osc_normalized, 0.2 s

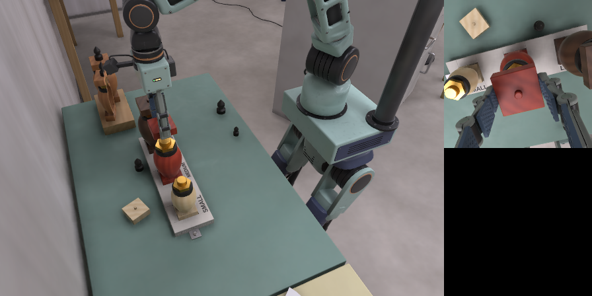R 516 -7 1117, -1 0 -100, 1 -100 0, 58. Base. Camera 633 652 1673, -28 -65 -70, -92 40 0

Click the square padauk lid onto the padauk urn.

[0.001, -0.001, -0.026, 0.000, 0.000, 0.000, 0.32, 0.000, 0.000, 0.000]
